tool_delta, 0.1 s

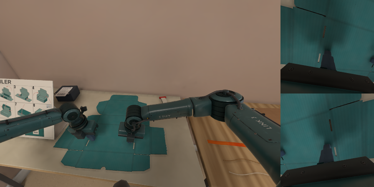R -52 510 316, -14 98 12, 99 15 -4, 0. L -243 510 328, 14 98 10, 99 -13 -8, 0. Base. Camera 526, 0 58 82, 100 0 0

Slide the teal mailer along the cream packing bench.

R504522503500499495500 L495521509500501495500 B500500500
